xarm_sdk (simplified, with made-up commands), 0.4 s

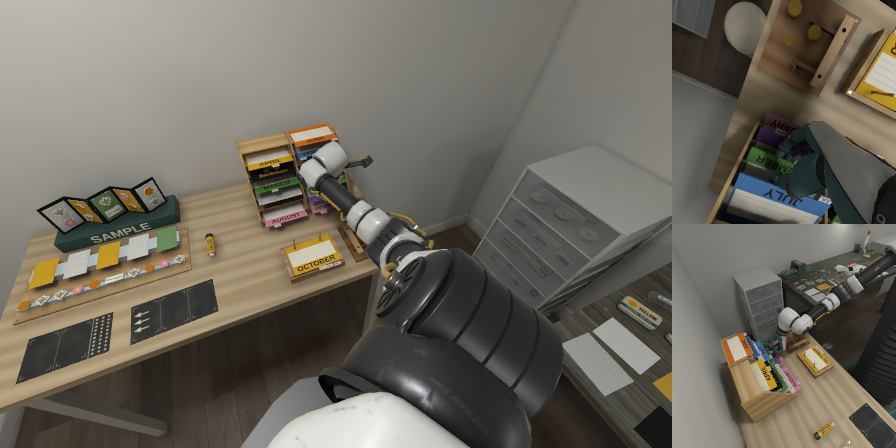R 474 -660 97, 61 -64 -47, -33 33 -88, 13, tips 15 33 124, 24 61 125, 7 61 125, -10 40 66, -21 39 59. Base. Head -55 48. Camera 37 -71 710, 39 -54 -74, -82 -58 0
arm.set_servo_cartesian([473.6, -659.8, 97.1, -117.8, -0.2, -136.1])
arm.set_gripper_position(115)
arm.move_thumb(15.2, 32.7, 124.1)
arm.move_index(23.7, 60.7, 125.5)
arm.move_middle(6.8, 60.7, 125.1)
arm.move_ring(-10.0, 40.5, 65.7)
arm.move_little(-21.3, 38.8, 59.3)
base.move(0.0, 0.0, 0.0)
head.move(-54.7, 47.9)

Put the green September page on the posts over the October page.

arm.set_servo_cartesian([474.0, -659.9, 97.7, -117.8, -0.1, -136.1])
arm.set_gripper_position(32)
arm.move_thumb(15.2, 36.7, 124.1)
arm.move_index(23.8, 54.8, 125.5)
arm.move_middle(6.8, 55.6, 125.1)
arm.move_ring(-10.1, 40.2, 66.0)
arm.move_little(-21.0, 38.8, 59.4)
base.move(0.1, 0.1, 0.0)
